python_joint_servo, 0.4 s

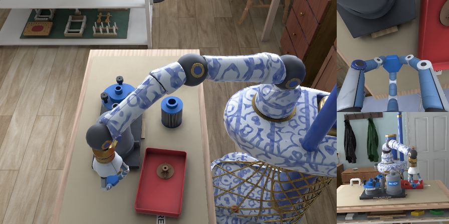R joints -22 71 42 48 -42 72 -94, 563 384 895, 0 0 -100, -84 54 0, 33, tips 0 -25 146, 21 12 146, -22 13 146. Torso joints 580. Base. Camera 268 817 1874, 14 -60 -78, -97 -23 0
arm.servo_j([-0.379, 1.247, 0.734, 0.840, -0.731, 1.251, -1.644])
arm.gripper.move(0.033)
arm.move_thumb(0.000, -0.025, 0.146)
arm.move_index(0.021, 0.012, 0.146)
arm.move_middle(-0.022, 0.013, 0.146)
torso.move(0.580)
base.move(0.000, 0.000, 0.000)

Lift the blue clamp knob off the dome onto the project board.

arm.servo_j([-0.395, 1.328, 0.705, 0.819, -0.743, 1.182, -1.635])
arm.gripper.move(0.018)
arm.move_thumb(0.000, -0.006, 0.138)
arm.move_index(-0.001, -0.004, 0.133)
arm.move_middle(0.000, 0.000, 0.134)
